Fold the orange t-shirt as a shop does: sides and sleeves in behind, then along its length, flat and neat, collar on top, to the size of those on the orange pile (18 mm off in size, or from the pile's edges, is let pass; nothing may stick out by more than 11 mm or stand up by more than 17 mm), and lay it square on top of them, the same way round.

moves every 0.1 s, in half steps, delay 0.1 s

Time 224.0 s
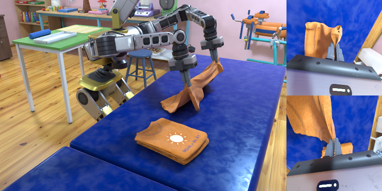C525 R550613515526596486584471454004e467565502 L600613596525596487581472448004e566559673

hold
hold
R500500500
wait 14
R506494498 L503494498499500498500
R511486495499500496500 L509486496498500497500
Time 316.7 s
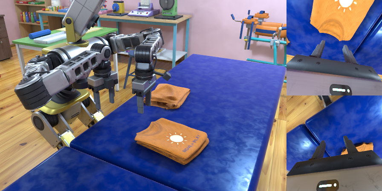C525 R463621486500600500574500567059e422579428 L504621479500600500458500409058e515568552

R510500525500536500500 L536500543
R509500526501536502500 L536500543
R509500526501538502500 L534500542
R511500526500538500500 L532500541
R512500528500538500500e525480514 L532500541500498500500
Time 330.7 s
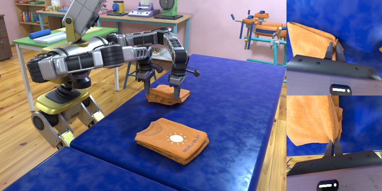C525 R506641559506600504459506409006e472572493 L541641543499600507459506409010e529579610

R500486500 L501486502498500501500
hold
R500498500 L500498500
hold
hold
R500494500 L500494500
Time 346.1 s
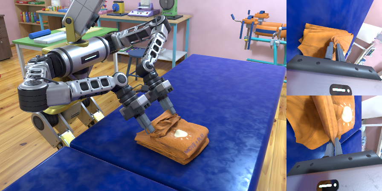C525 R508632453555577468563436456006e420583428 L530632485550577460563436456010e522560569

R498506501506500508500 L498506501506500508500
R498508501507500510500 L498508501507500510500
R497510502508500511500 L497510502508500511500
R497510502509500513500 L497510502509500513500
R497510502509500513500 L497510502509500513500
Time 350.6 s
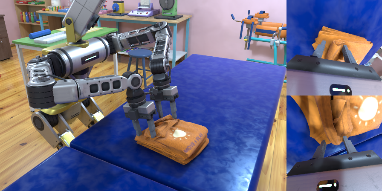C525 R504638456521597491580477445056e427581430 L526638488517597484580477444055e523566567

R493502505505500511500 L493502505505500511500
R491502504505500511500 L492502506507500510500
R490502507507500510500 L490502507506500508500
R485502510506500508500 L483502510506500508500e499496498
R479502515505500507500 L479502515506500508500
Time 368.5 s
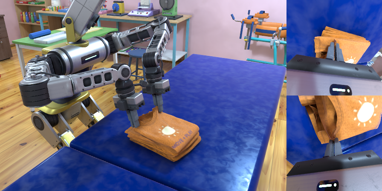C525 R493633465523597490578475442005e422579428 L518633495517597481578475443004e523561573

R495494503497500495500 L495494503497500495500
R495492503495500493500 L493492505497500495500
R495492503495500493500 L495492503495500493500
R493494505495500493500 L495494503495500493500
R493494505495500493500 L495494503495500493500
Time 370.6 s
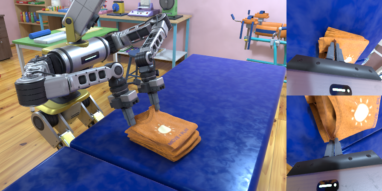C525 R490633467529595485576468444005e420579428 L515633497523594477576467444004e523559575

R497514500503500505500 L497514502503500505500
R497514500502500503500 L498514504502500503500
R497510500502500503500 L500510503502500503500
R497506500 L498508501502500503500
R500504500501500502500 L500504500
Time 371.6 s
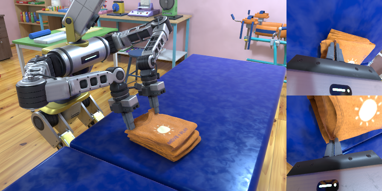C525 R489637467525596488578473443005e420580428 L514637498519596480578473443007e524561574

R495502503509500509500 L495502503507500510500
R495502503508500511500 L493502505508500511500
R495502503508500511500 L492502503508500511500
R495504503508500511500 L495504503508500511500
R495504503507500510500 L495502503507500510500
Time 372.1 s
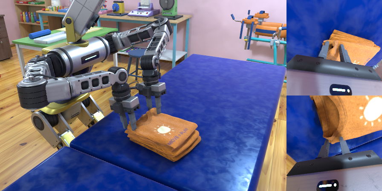C525 R488638468516599495579484441033e421581428 L513638499510599486580484442033e524563573

R496502505506500508500 L497502502505500507500
L497502502502500503500
hold
hold
hold
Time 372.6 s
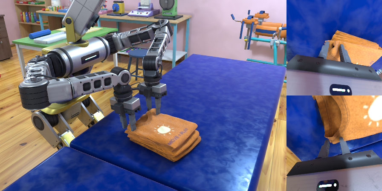C525 R487638468512599499580490441033e422581428 L512638500505599489580489441033e525564573

R498500501 L500500500501500502500
R497500502501500502500 L498500501
R494502502 L495500503501500502500
R492502506502500503500 L492502506502500503500
R489502508502500503500 L489502508502500503500
R487502509502500503500 L487502509502500503500
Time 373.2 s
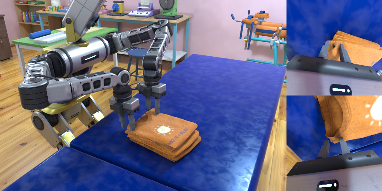C525 R486638469510600500580492441033e421581428 L511638500503600491580492441033e525565573

R485502510503500505500 L484500512503500505500
R484500512503500505500 L482500513503500505500e497494500
R482500513503500505500 L482502516503500505500
R479498515 L479500515
R479500515502500503500 L477500516502500503500
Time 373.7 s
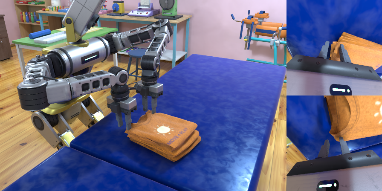C525 R481639473506600503580497441033e420582428 L506639504500600494581496441033e525564575

R482498513503500505500 L479498515503500505500
R485496510 L484496512
R489492508502500503500 L489492508502500503500
R492478506 L492478506
R495466503 L495466503
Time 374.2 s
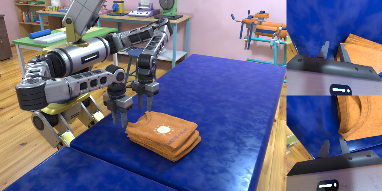C525 R477637476503600505580500441033e419581427 L502637507497600496581500441033e525563576

R498460501e501474504 L498458501
R502458499 L502458499
R511458492 L511458492e491478501
R521460485 L520460486
R533460477 L529462479
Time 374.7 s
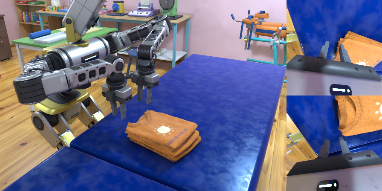C525 R478626475503600505581500441033e420575428 L503626506497600496581500441033e523558577

R538462473 L536462475
R539466472 L536466475
R536470475 L533472477
R528478480 L525478480
R521486485 L518484484
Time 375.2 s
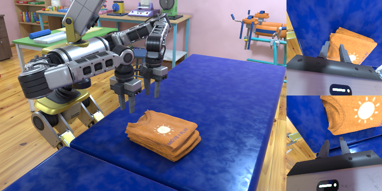C525 R488617468503600505581501441033e424572430 L512617500496600496581500441033e522558574

R511492492 L510492493
hold
hold
hold
R515502490498500497497 L514500488498500497497
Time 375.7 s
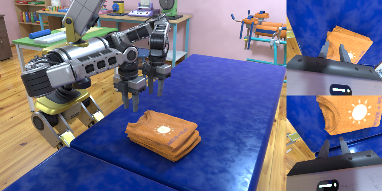C525 R490616467503600505581500441033e425572431 L513616499497600496581500441033e522558573

R535502480495500493500 L530500474495500493500e495498486
R555506471494500487497 L545506460490500490497e495504479
R566510465491500484500 L559510451488500486500e495510476
R570516460490500483497 L562516449487502485497e499520474
R570520460492498481500 L562520449485502486500e498518477
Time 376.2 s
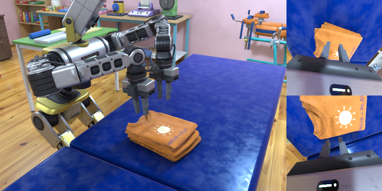C525 R504618458514599498580488441024e430573433 L525618488506599488580488441024e521560567

R565524464492498481497 L558524454485500486497
R560528467489500481500 L555528456484500484500
R554530469489500481497 L548532461484500484497
R550534470492500481500 L545534466487500485500
R542540473494500485497 L538538471489500488497
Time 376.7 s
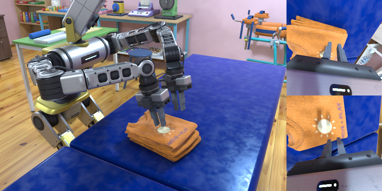C525 R519625449530595490577470443018e434578434 L539625477519595475577470443018e521566562

R531544478496500491500 L531544475
R521540485498500497497 L523542484496500498497
R515532490 L512534489
R507518495499500498497 L507518495499500498497
hold
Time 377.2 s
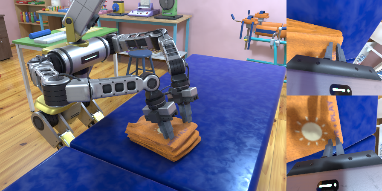C525 R525634445533594488576466444008e436582434 L545635473521593471576466444008e521573559

R500500500500500500497 L500498500500500500497
R500500500
R500500500500500500507 L500500500500500500507
hold
R500504500 L500504500
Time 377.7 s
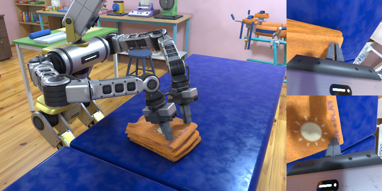C525 R524634445534593488576466444000e436582434 L545634473521593471576466444004e521573559

R500508500 L500508500
R502512499 L500512500e499500498
R502516499 L502514499e498500497
R500518500 L502516499
R500518500 L502518499
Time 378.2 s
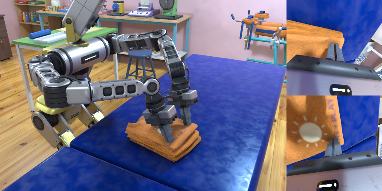C525 R525638445534593488576466444004e436584434 L545638473521593471576466444004e521574558

R502516499 L502516499
R502514499 L502514499
L500512500
hold
hold
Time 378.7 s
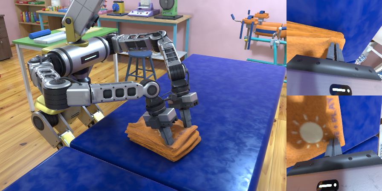C525 R525639445534593488576465444004e436585434 L545639472522593471576465444004e521575558

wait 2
R502508499
R503508498 L503510500
R505508497 L504510499
R507508495 L506510498500500500500
R508508494500500500500 L509510496
R510508493 L511510495
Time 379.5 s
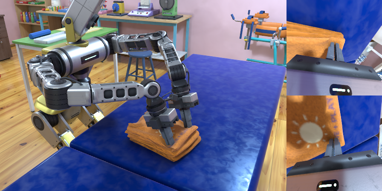C525 R526639445534593488576465444004e437585435 L546639472522593471575465445004e521575558

R511508495499500498500 L509510496
R511508495 L508510497
R510508493 L509510496499500498500
R508508494 L509510496
hold
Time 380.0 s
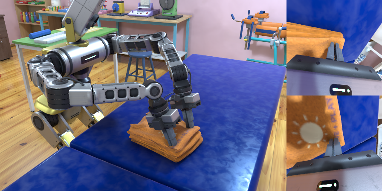C525 R528639444535593488575465445004e438585436 L548639471522593470575464445004e520576557

R503508498
R502508499498500501500 L503510500
hold
hold
R503508498 L504510499
R507508495 L508510497
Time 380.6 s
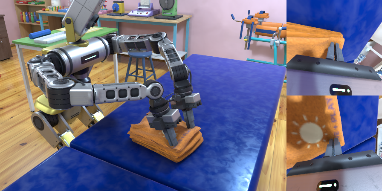C525 R528639444535593487575464445004e439585436 L548639471522593470575464445004e520576557

R508508494500500500500 L509510496
R510508493 L510510497502500499500
R511508492 L512510496
R513510494 L512510496499500498500
R513508494499500498500 L514510495
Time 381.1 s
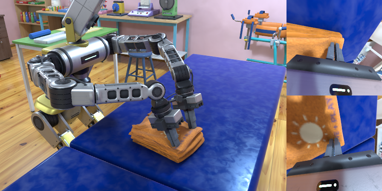C525 R530639442535593488575464445004e440586437 L550639470523593470575464445004e520577555

R513508494 L514510495
R511510492 L511510495
R510508493 L511510495
R510508493 L509510496
L508510497
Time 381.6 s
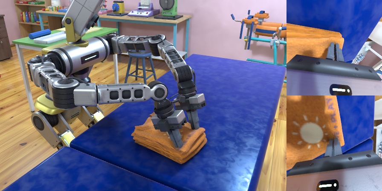C525 R533639441536592487575463445004e442586438 L552639469523592469575463445004e519579554

R505508497
hold
hold
hold
hold
R499500498 L503502500
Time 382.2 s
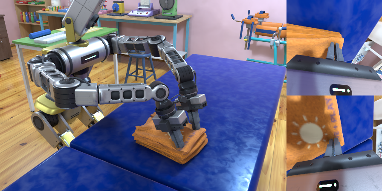C525 R534639441536592487575463445004e442586438 L553639468523592469575463445004e519579553

R499488498 L501490502
R498472501 L500476503
R495458503 L495460503
R487452506502500506500 L490452507504500502500
R483450507505502511500 L487452509509500509500e489470491
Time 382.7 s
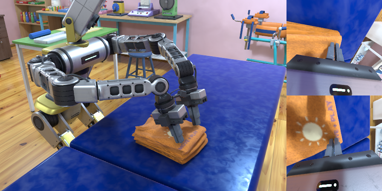C525 R532631441535593488576465445004e442582438 L552632469523593471575464445004e519575554

R480452507506502513500 L484452512511500512500
R476454507505500514500 L480454514513500511500
R470454506506500515500 L480456517511498509500
R467454506508500514500 L478456518510498510500
R462456505508502514500 L473456521511500512500
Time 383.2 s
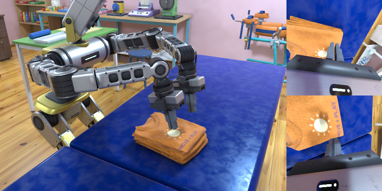C525 R525619443523597493579478443004e442575439 L547619473514597480578477442004e516569552

R459460505508502514500e489472498 L472458522511500512500
R457462506506500513500 L472460522511500509500
R456466504505500511500 L472464522511500509500
R463474504504500509500 L477472519509500509500
R475482503503500508500 L485482513
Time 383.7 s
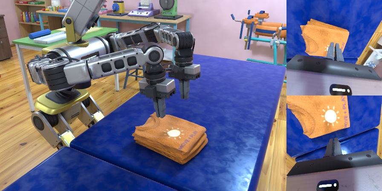C525 R514609444512599498580489441004e438570438 L540609479505599490580490441004e514564553

R487492502 L493492507502500503500
L497498502
hold
hold
R506504501 L499498508502500499540
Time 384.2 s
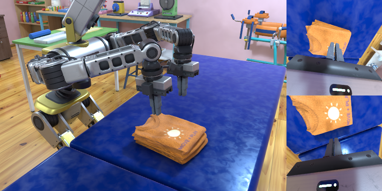C525 R513608445511599499580491441004e437569437 L539608480504599491580491441004e514563553

R510506500498500501500 L497496517502500499540
R516510501497500500500 L495494528502498499540
R518514502496500498500 L494492536503498500540e514480537
R524518503496500498500 L491490546503500500540
R528520505493502497500 L489488554503500500525
